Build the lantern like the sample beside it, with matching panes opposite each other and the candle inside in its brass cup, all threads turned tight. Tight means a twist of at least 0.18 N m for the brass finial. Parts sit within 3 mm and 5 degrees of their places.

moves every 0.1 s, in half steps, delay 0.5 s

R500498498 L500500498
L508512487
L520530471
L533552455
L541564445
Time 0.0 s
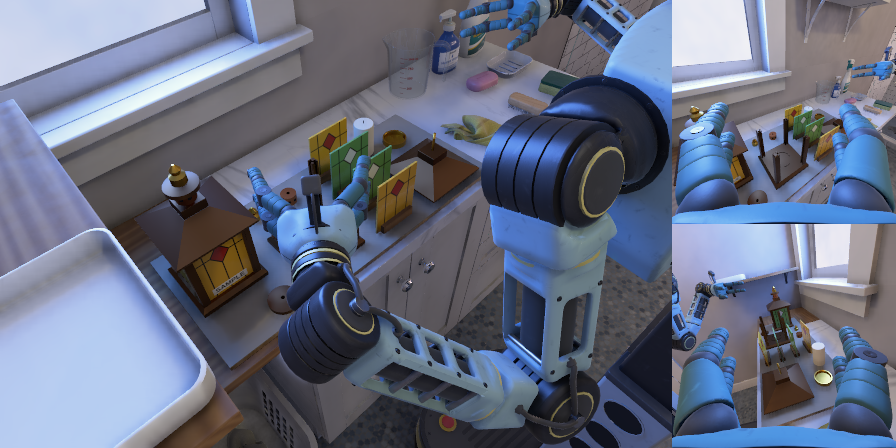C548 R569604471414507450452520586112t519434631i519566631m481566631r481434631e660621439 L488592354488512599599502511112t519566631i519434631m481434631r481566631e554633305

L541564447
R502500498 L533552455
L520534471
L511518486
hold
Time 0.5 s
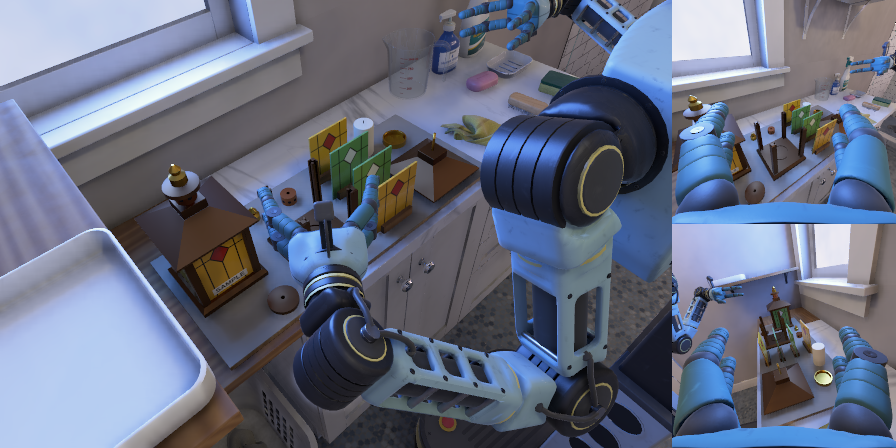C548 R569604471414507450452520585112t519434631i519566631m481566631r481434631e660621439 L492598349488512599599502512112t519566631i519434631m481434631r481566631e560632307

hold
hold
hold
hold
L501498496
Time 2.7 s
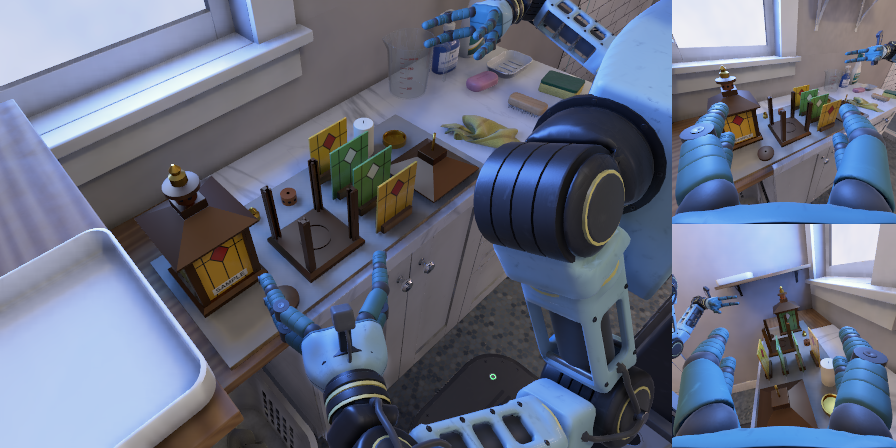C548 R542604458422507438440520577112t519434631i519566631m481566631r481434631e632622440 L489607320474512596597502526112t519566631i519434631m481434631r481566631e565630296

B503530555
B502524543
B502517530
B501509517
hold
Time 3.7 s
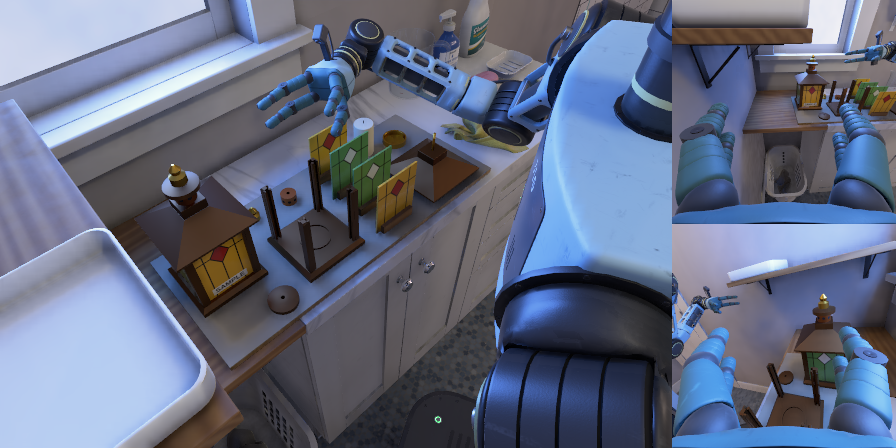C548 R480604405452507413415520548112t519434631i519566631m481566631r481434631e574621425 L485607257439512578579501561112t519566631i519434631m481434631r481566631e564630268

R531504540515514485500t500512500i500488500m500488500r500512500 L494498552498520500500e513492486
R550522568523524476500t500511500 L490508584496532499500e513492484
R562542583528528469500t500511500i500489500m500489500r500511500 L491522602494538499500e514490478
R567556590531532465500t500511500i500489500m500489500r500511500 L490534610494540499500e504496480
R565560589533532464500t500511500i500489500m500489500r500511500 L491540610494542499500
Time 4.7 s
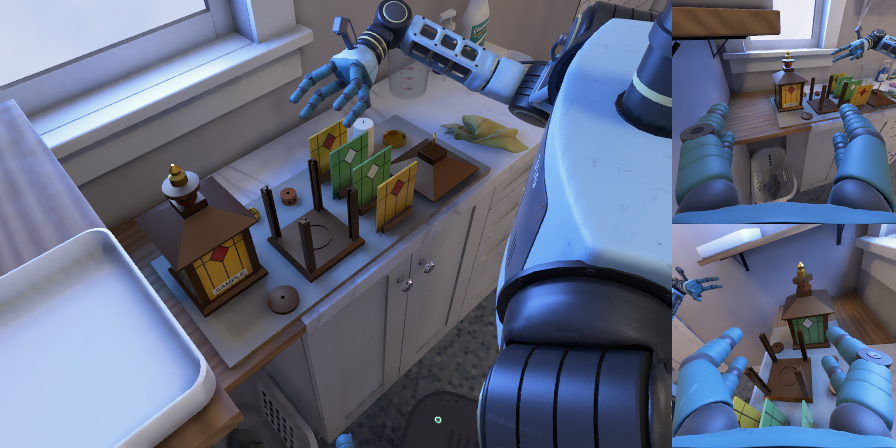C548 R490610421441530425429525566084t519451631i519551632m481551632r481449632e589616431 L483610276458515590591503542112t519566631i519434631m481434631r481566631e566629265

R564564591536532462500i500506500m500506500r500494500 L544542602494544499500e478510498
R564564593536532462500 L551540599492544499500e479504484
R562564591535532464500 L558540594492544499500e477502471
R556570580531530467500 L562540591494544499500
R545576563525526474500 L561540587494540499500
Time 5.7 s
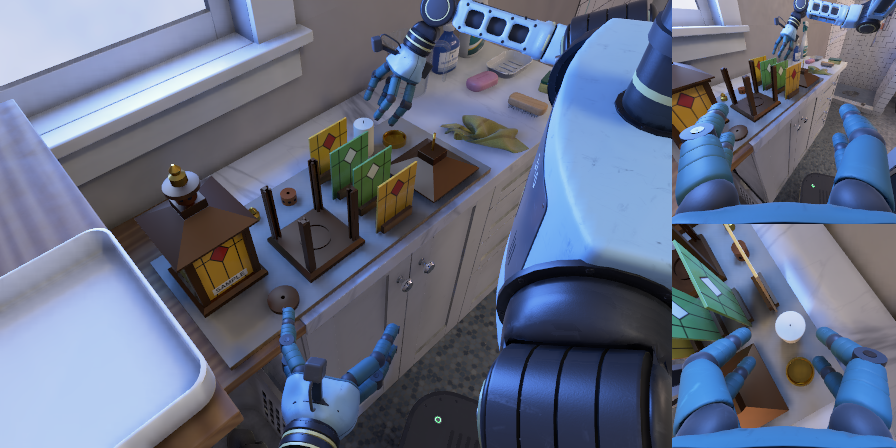C548 R518640463451586485482506598067t519458631i519542631m481542631r481458631e611602433 L496628324522522595597501477112t519566631i519434631m481434631r481566631e557631258

R501500496
hold
R500502498t500501500i500499500m500499500r500501500
R501518496t500505500i500494500m500494500r500506500
R499536494t500501500i500500499m500500499r500500499
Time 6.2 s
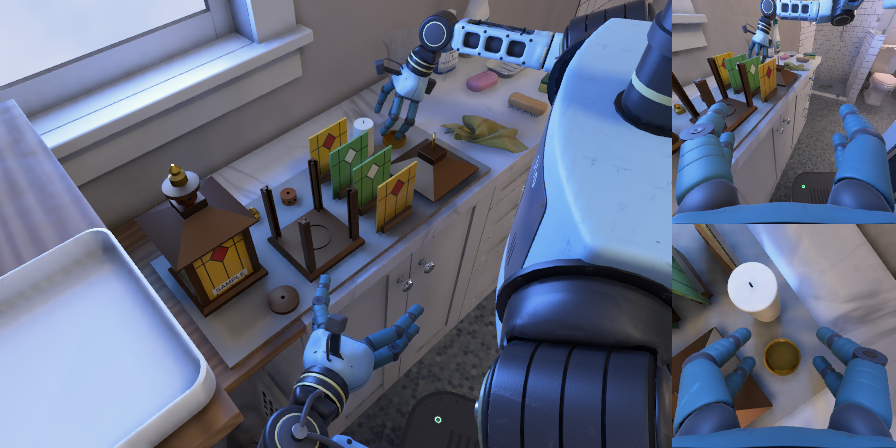C548 R522654469458590495490500599068t519458631i519542631m481542631r481458631e611603432 L504633335539524589592500460112t519566631i519434631m481434631r481566631e553633258

R499544494t500505499i500492499m500492499r500508499
R501540496t500499500i500501500m500501500r500499500
R500524498
R500510498
hold
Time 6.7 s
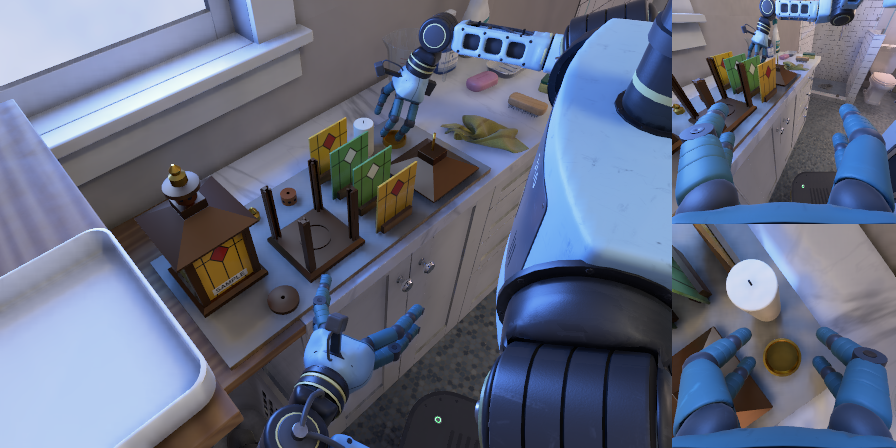C548 R522655469458591496490500599065t519459631i519541631m481541631r481459631e611603432 L504633335539524589591500460112t519566631i519434631m481434631r481566631e553633258

hold
hold
hold
R501498496500500498500
R503496494
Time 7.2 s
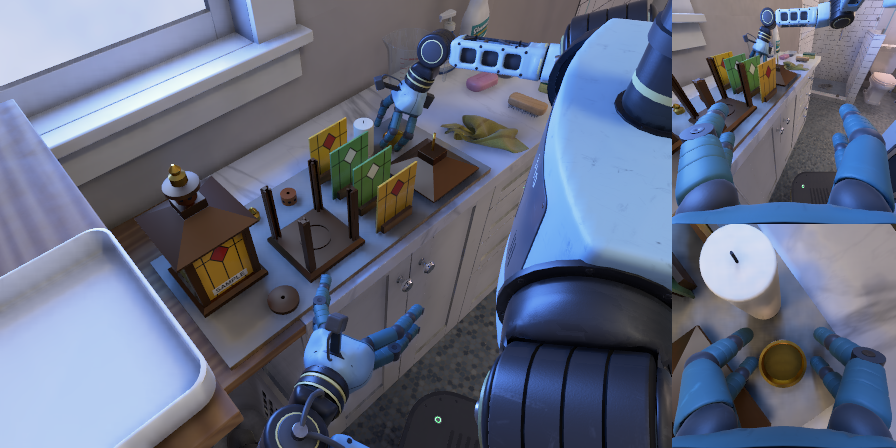C548 R522662469458591496490500599063t519460631i519539631m481539631r481461631e610605431 L504633335539524589591500460112t519566631i519434631m481434631r481566631e553633258

hold
hold
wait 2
Re498514491
Re488538477
Re478558463
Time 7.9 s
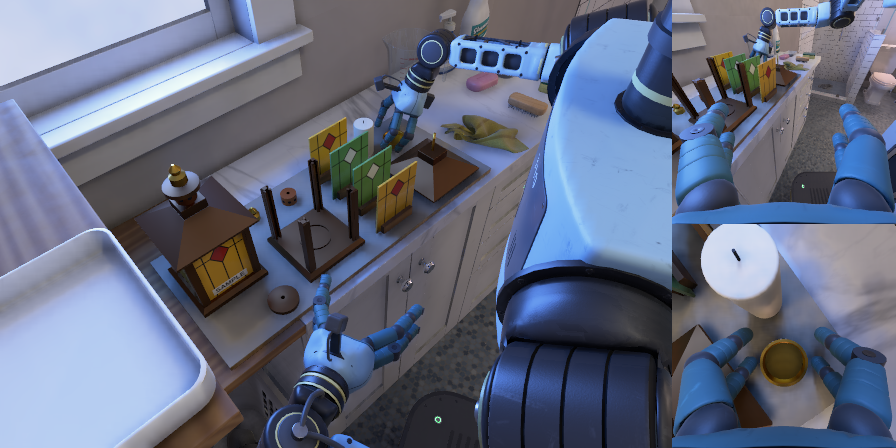C548 R522662468459591496490500599064t519460631i519540631m481540631r481460631e610605431 L504633335539524589591500460112t519566631i519434631m481434631r481566631e553633258

Re470566456
Re467560457
hold
hold
hold
hold
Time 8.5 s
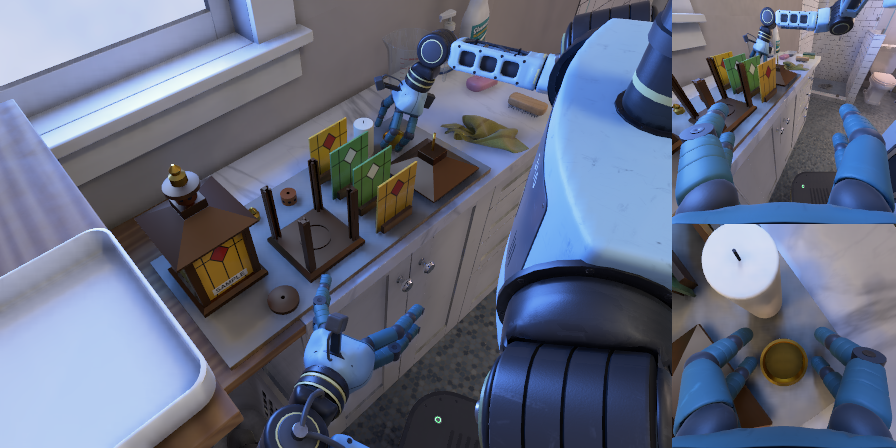C548 R522662468458591496490500599064t519460631i519540631m481540631r481460631e609610428 L504633335539524589591500460112t519566631i519434631m481434631r481566631e553633258

R498500500t500509500i500491500m500491500r500509500
Rt500512500i500488500m500488500r500512500
R498500500t500512500i500488500m500488500r500512500
R500500500t500500499i500498499m500498499r500502499
Rt500500499i500496498m500493498r500507498
Rt500503499i500491498m500486497r500514497
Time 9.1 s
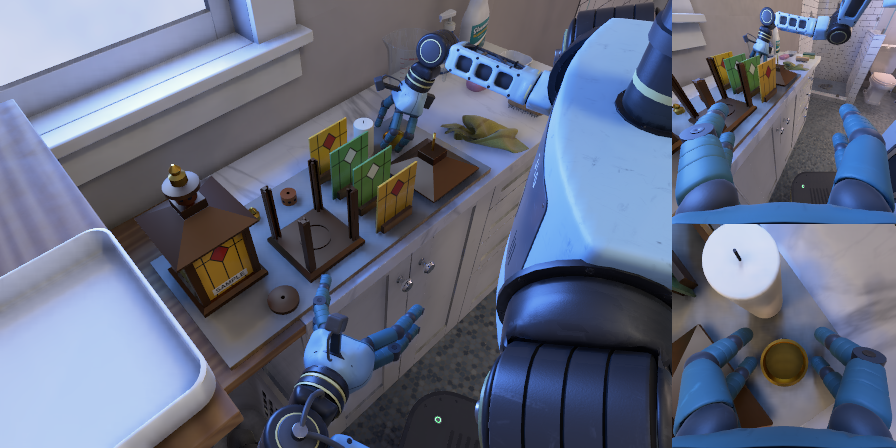C548 R522662468458591496490500599063t519460631i519540631m481540631r481460631e605618423 L504633335539524589591500460112t519566631i519434631m481434631r481566631e553633258

Rt500507499i500488498m500484497r500517497
Ri500491498r500516497
Rt500503499
R500494498i500499499
R500474498
R500446498
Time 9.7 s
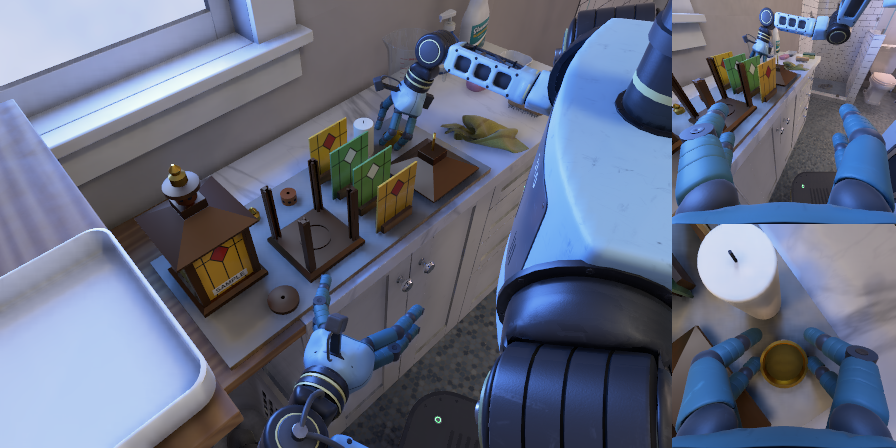C548 R522663469459591496490500599040t519471630i519527630m481533631r481466631e604618423 L504633335539524589591500460112t519566631i519434631m481434631r481566631e553633258

R503412496
R501388496
R501374496
R499370494
R492374480500496500500
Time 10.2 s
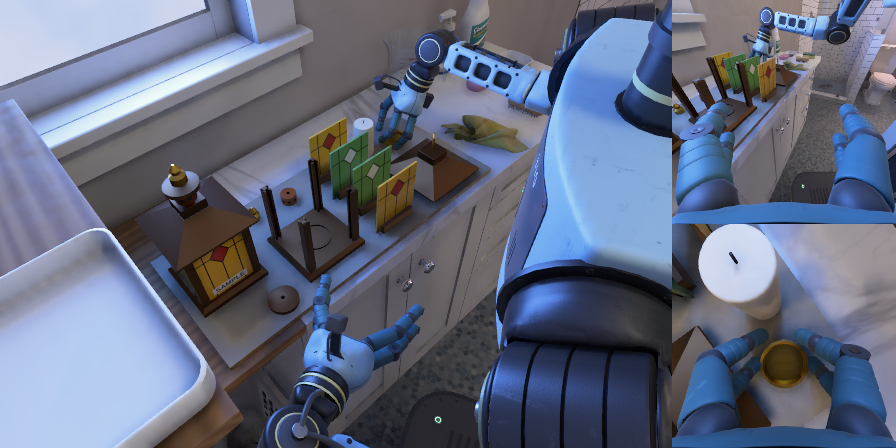C548 R522661469459591496490500599026t519477629i519518628m481533631r481467631e604618423 L504633335539524589591500460112t519566631i519434631m481434631r481566631e553633258

R481384462500492500500
R464412434500486500500
R450444409500480500500
R441472393498476500500
R438488387498474502500
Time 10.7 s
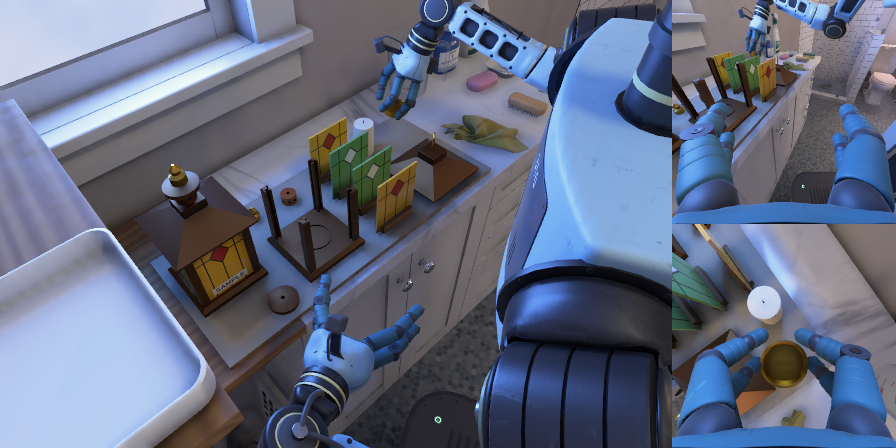C548 R522639469458591496490500600026t519477629i519519628m481533631r481467631e604612429 L504633335539524589591500460112t519566631i519434631m481434631r481566631e553633258

R438496387498472502500
R438500385500472502500
R436500384500472502500
R436500384498474502500
R436498384498474502500
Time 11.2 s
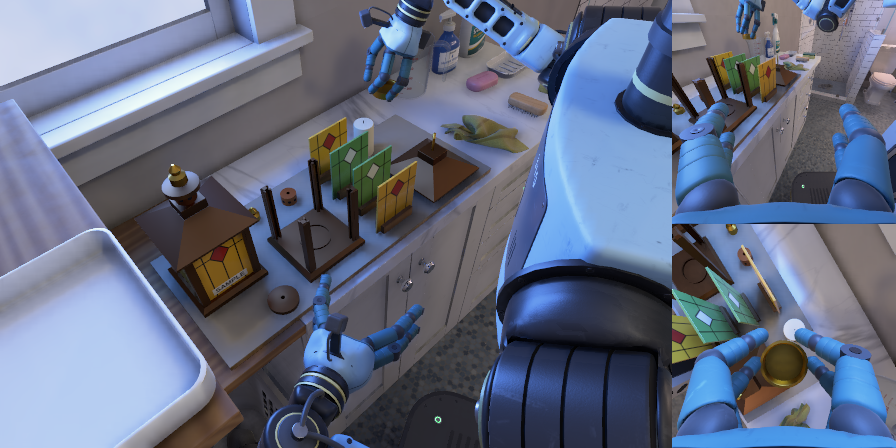C548 R512621452460591491478499597026t519477629i519519628m481533631r481467631e597607436 L504633335539524589591500460112t519566631i519434631m481434631r481566631e553633258

R436498384498472502500
R436500384500472502500
R436500384500472502500
R437500382500474502500
R438500387500474502500
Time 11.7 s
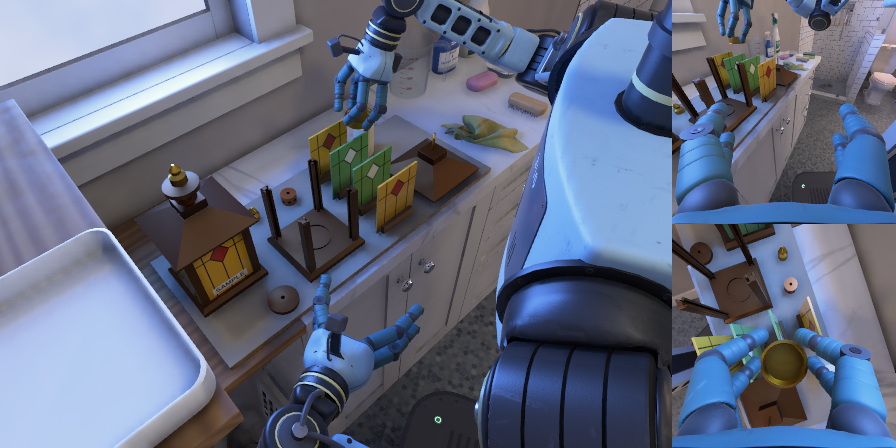C548 R500622430462591484460499592026t519477629i519519628m481533631r481467631e588607438 L504633335539524589591500460112t519566631i519434631m481434631r481566631e553633258

R450506407498478500500
R464512432500484500500
R481512462
R493506482500496502500
hold
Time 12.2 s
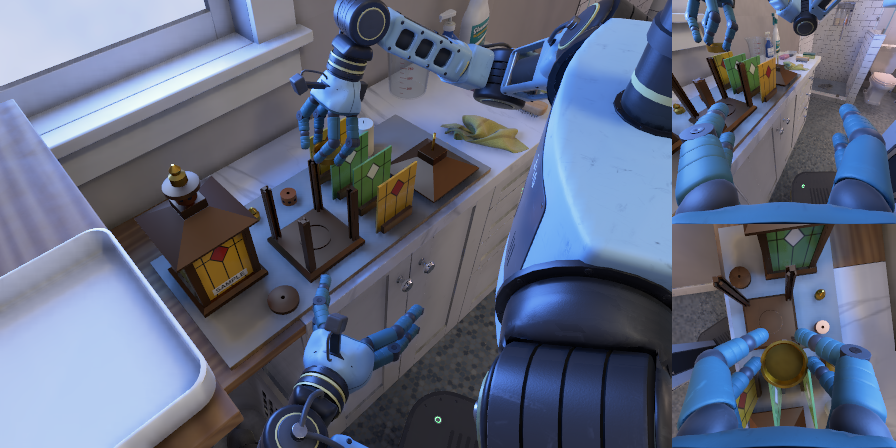C548 R486622405466591477443500582026t519477629i519519628m481533631r481467631e568611435 L504633335539524589591500460112t519566631i519434631m481434631r481566631e553633258

hold
R502498498
R502500498
R505514497
R507532495
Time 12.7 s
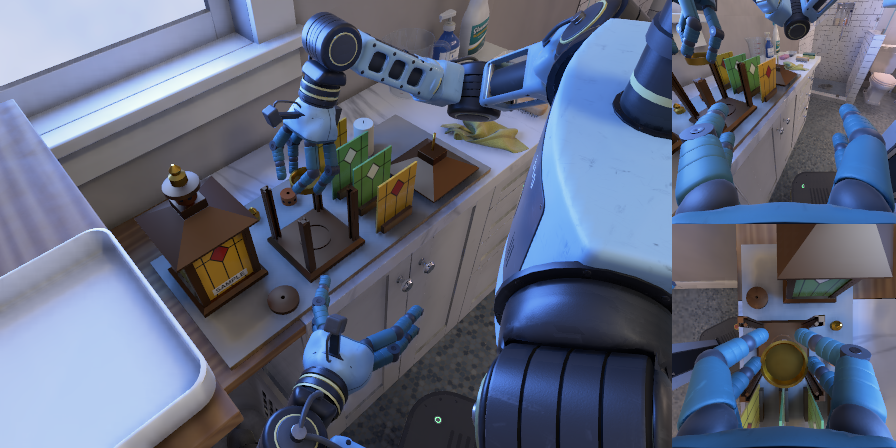C548 R478624392469591473434500575026t519477629i519519628m481533631r481467631e557612429 L504633335539524589591500460112t519566631i519434631m481434631r481566631e553633258

R507554495
R505572497
R502584498 L502500498
R502588498
R502590498
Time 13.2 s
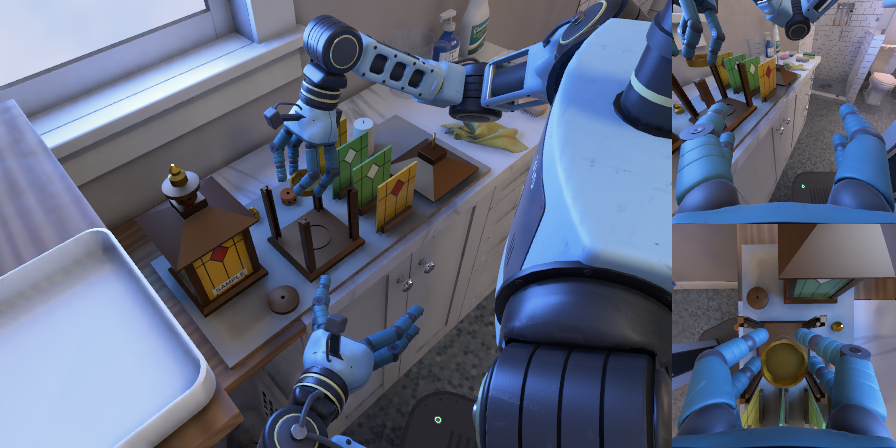C548 R478626391468591473434500575026t519477629i519519628m481533631r481467631e558613429 L504633335539524589591500460112t519566631i519434631m481434631r481566631e553633258

R502586498500500500500
R502574498
R502558498
R502534500
hold
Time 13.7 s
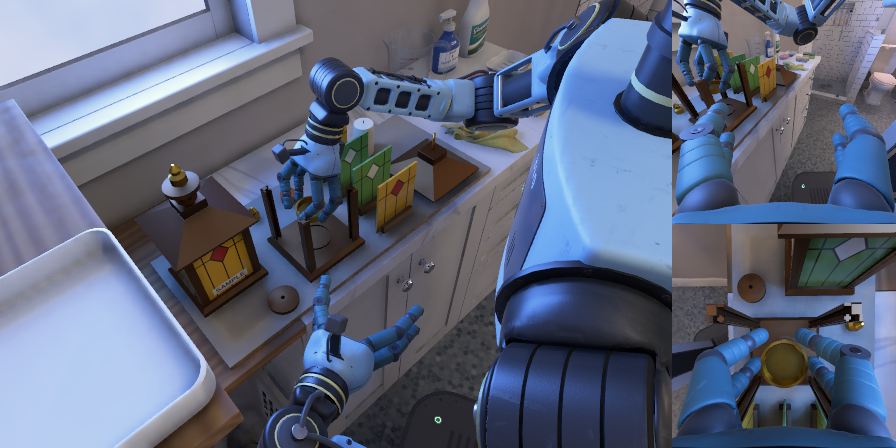C548 R479643391469591472434500575026t519477629i519519628m481533631r481467631e564617428 L504634335539524589591500460112t519566631i519434631m481434631r481566631e553633258

hold
R502498498
hold
hold
hold
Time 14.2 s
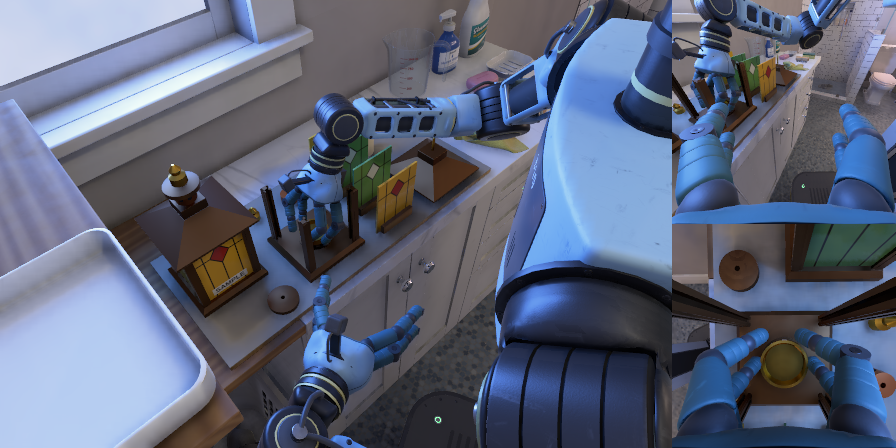C548 R479657391469591472434500575026t519477629i519519628m481533631r481467631e568620425 L504634335539524589591500460112t519566631i519434631m481434631r481566631e553633258

R500502500
R500504500
R500506498
R502508498502500498500
R502508498
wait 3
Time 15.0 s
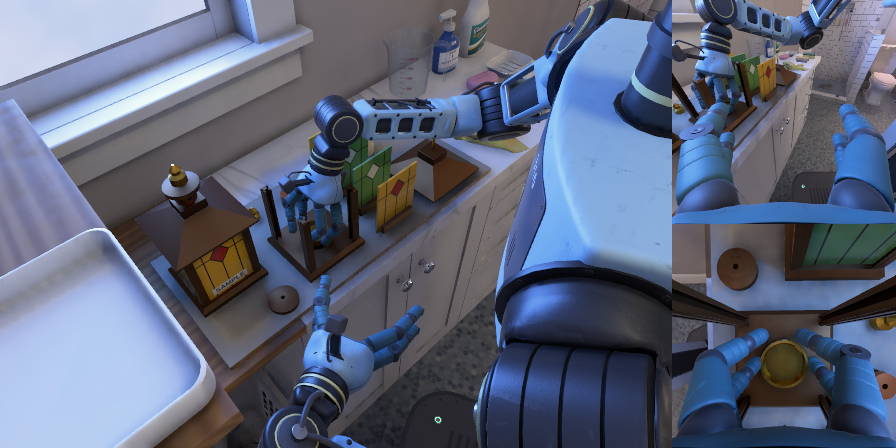C548 R478657391469591472434500575026t519477629i519519628m481533631r481467631e569621425 L504634335539524589591500460112t519566631i519434631m481434631r481566631e553633258

hold
hold
R502500500
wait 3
Rt500498501i500502501m500487498r500513498
R502498500t500492501i500511502m500495499r500505499
Rt500486502i500519503m500504500r500496500
Rt500486501i500519502m500507500r500493500
Rm500507500r500493500
hold
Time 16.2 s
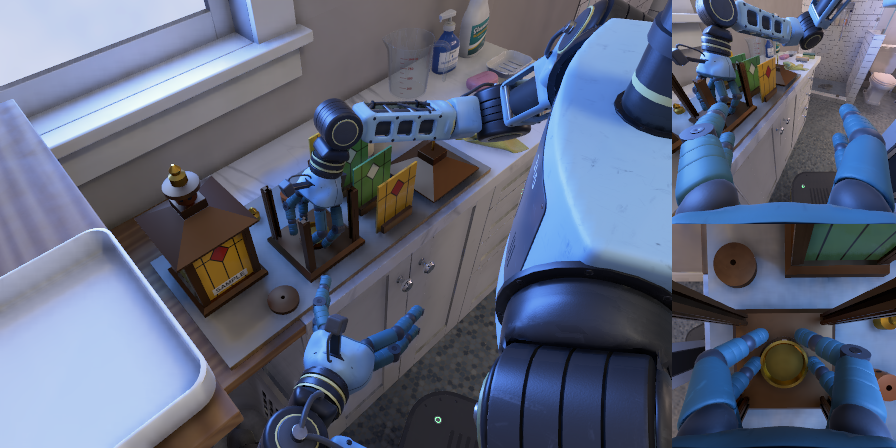C548 R479659391469591473434500575026t519477629i519519628m481533631r481467631e568621425 L504634335539524589591500460112t519566631i519434631m481434631r481566631e553633258

Rm500502500r500498500
hold
hold
R500498498
R500476498
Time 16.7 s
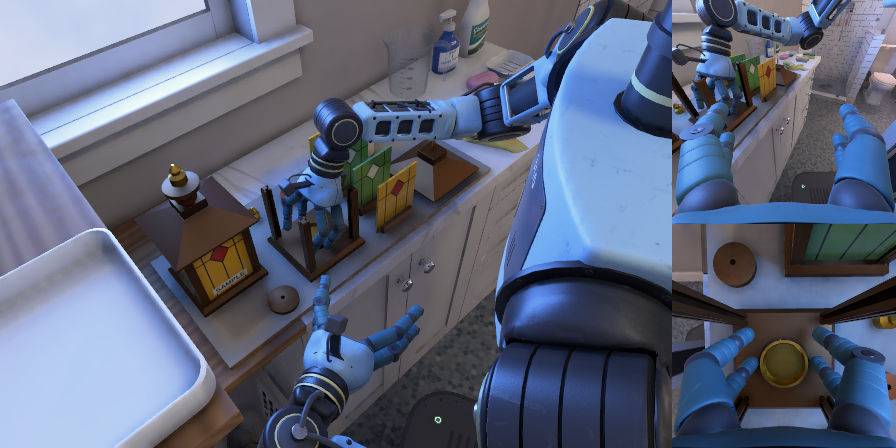C548 R479659391469591473434500575061t519461631i519538631m481539631r481461631e568621425 L504634335539524589591500460112t519566631i519434631m481434631r481566631e553633258

R502444498
R502410498
R502388498
R500376500
R500372498
R507382516498502500500
R519402542498506502500
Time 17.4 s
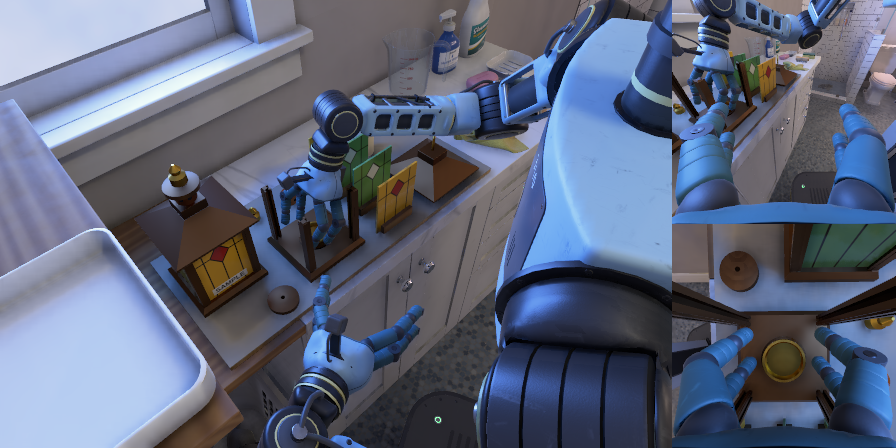C548 R479653391469591473434500575064t519460631i519540631m481540631r481460631e568620426 L504634335539524589591500460112t519566631i519434631m481434631r481566631e553633258

R531438573498510502500e532456549
R541476597500514502500e567458555
R544502612500516502500
R547512619500518502500
R547516619500518500500
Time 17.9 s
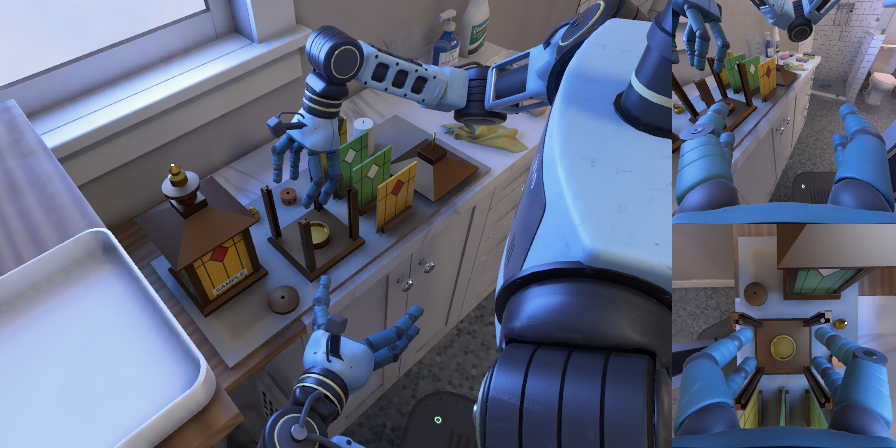C548 R479627393469591473435500576064t519460631i519540631m481540631r481460631e560614429 L504634335539524589591500460112t519566631i519434631m481434631r481566631e553633258

R545516616500518500500
R545516616500518502500
R545516616500518502500e565486502
R547516619500518502500e554492496
R547518617500518500500
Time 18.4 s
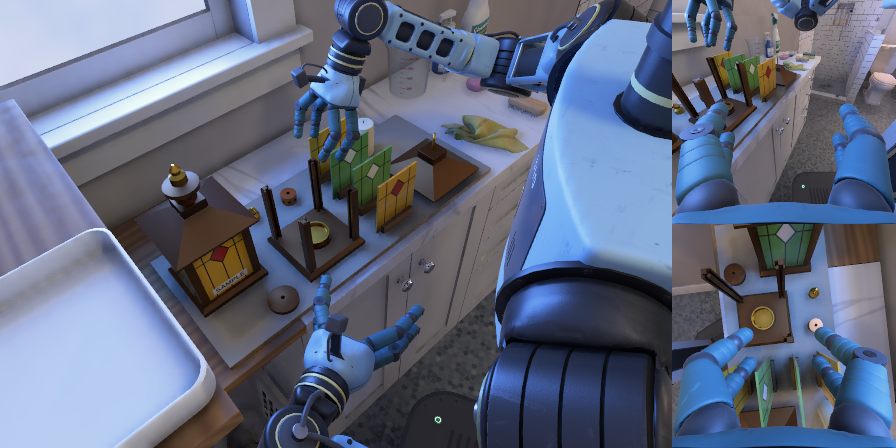C548 R488623416464590476444500583064t519460631i519540631m481540631r481460631e573607439 L504633335539524589591500460112t519566631i519434631m481434631r481566631e553633258

R542526610500518500500
R539538597502516500500
R529552571502512500500
R519562542502508500500
R509552518
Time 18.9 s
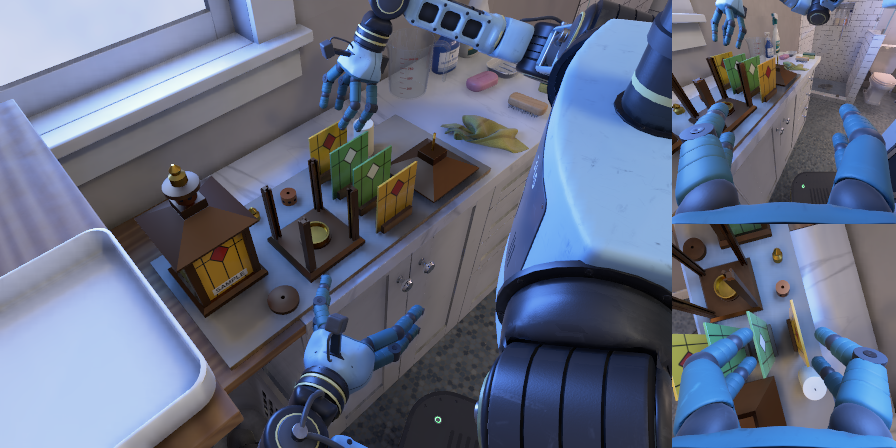C548 R497627442460589480455500589064t519460631i519540631m481540631r481460631e590602441 L504633335539524589591500460112t519566631i519434631m481434631r481566631e553633258

R504532503
hold
hold
hold
hold
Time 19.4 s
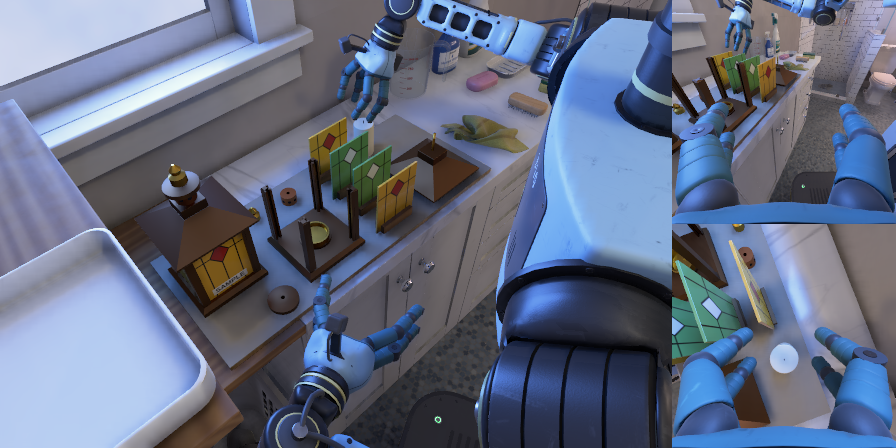C548 R504637460457589483464500593064t519460631i519540631m481540631r481460631e596603439 L504634335539524589591500460112t519566631i519434631m481434631r481566631e553633258

hold
hold
R501496496
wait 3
R503518496t500501500i500498500m500498500r500502500
R503536496t500505500i500493500m500492500r500508500
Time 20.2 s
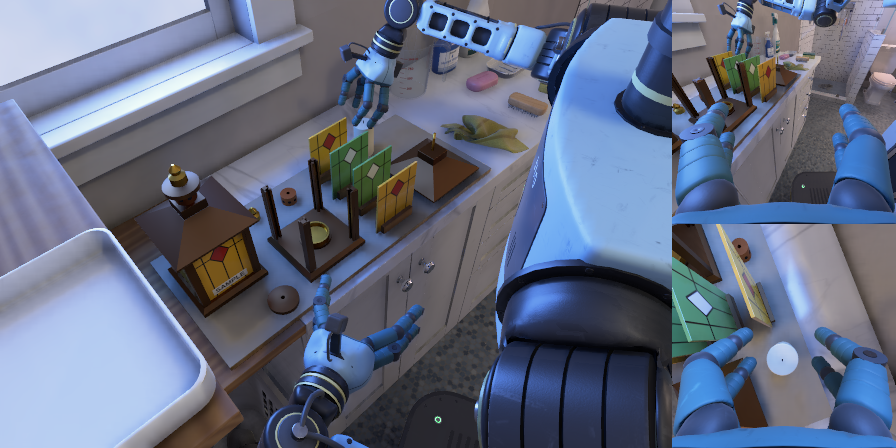C548 R504640460458589484464500593064t519460631i519540631m481540631r481460631e596604438 L504634335539524589591500460112t519566631i519434631m481434631r481566631e553633258

R501546496t500501500i500499500m500499500r500501500
R501540496m500499500r500501500
R501524496t500499500i500502500m500502500r500498500
Rr500499500
hold
hold
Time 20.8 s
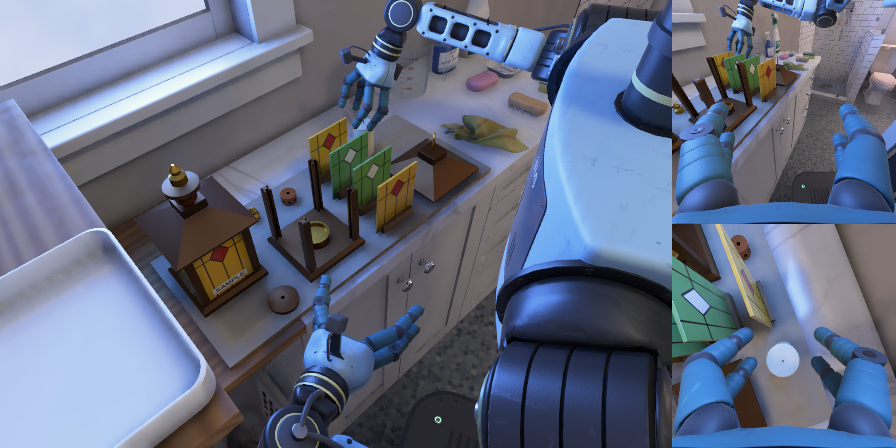C548 R504643460458589484464500593058t519463631i519537631m481537631r481463631e596606437 L504634335539524589591500460112t519566631i519434631m481434631r481566631e553633258

hold
R502500498t500506500i500494500m500494500r500506500
R502502498t500512500i500488500m500488500r500512500
Rt500512500i500488500m500488500r500512500
Rt500511500i500488500m500488500r500512500
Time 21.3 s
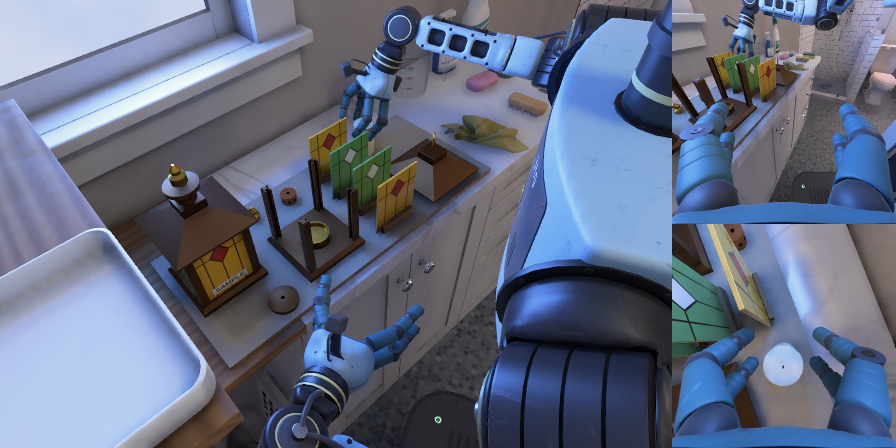C548 R504648460458589484464500593060t519462631i519538631m481538631r481462631e596607436 L504634335539524589591500460112t519566631i519434631m481434631r481566631e553633258

Rt500501499i500497499m500497499r500503499
Rt500502499i500494498m500492498r500508498
Rt500505498i500490497m500486496r500515496
Ri500489497m500485496r500516496
Ri500493498
Rr500515496
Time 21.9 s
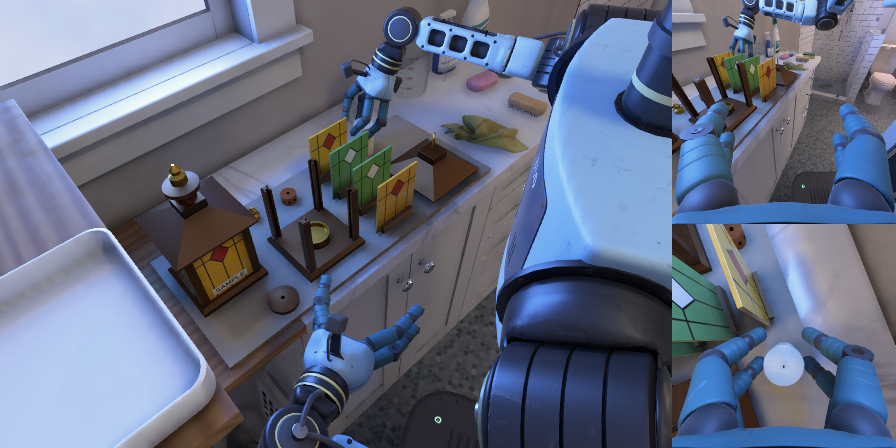C548 R504648460458589484464500593033t519476631i519525631m481528631r481471632e596607436 L504634335539524589591500460112t519566631i519434631m481434631r481566631e553633258

hold
R500494498
R500474498
R500448498
R501414496
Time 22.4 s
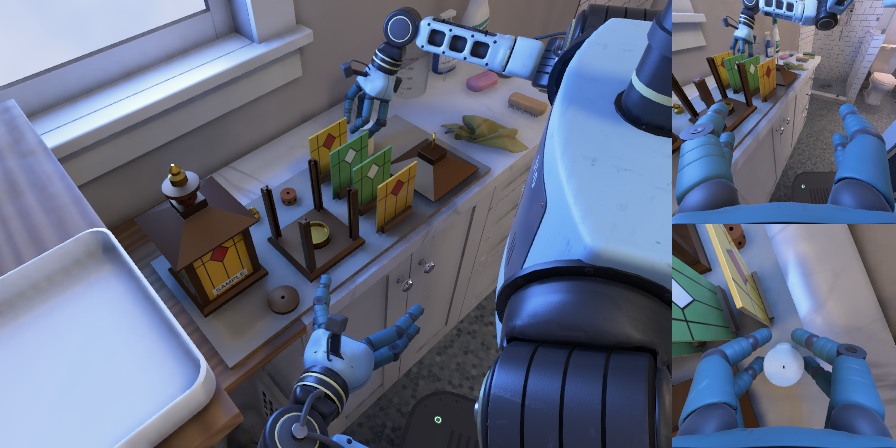C548 R504648460458589484464500593018t519481629i519515628m481528631r481472631e596607436 L504634335539524589591500460112t519566631i519434631m481434631r481566631e553633258

R501392496
R501378496
R501376496
R497378485500498500500
R490386468500496500500
R479408437500490500500
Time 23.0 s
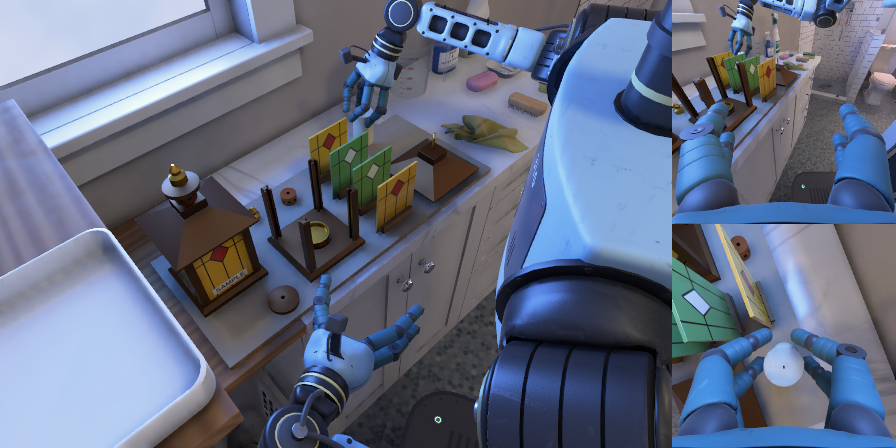C548 R504636460457589484465500593018t519481629i519514628m481528631r481472631e596603439 L504634335539524589591500460112t519566631i519434631m481434631r481566631e553633258

R470434413498486500500
R461464393498484500500
R459484384498484500500
R457496382500482502500
R457500380500482502500
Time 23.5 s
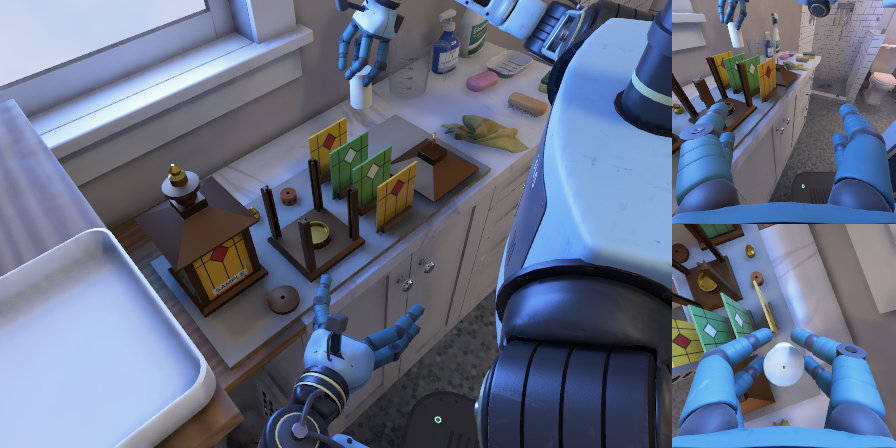C548 R502611455458589483462500593018t519481629i519514628m481528631r481472631e591594444 L504634335539524589591500460112t519566631i519434631m481434631r481566631e553633258

R457500380500482502500
R455498380498482502500
R456498378498480500500
R456500378498480500500
R457500380500482502500
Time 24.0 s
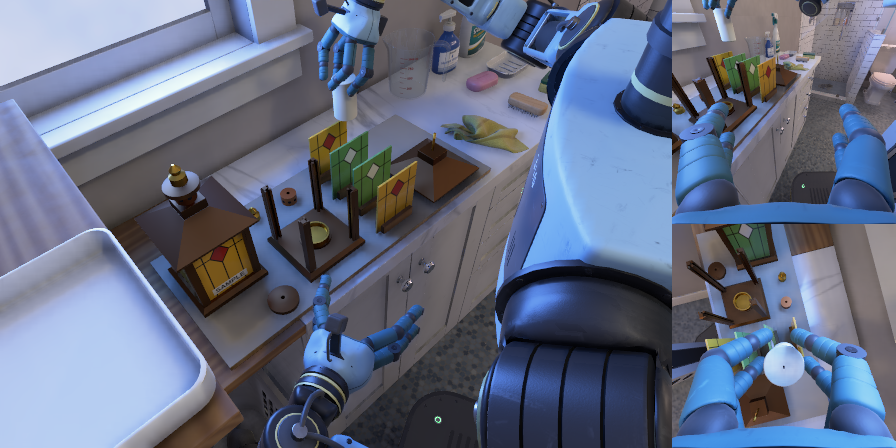C548 R494606434461589479452500588018t519481629i519514628m481528631r481472631e583595445 L504634335539524589591500460112t519566631i519434631m481434631r481566631e553633258

R459500384500484502500
R469506407498486502500
R478512433498490502500
R489512463
hold
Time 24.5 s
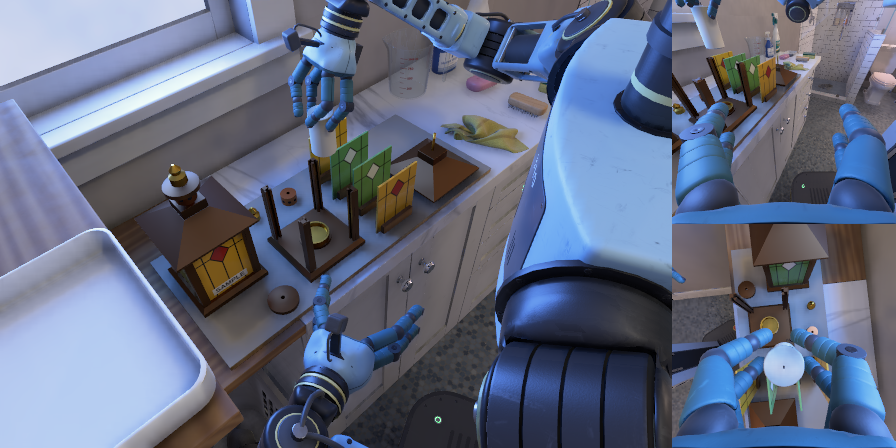C548 R484607408464590473441500580018t519481629i519514628m481528631r481472631e566600441 L504634335539524589591500460112t519566631i519434631m481434631r481566631e553633258

R501502496500498500500
hold
R502498498
hold
hold
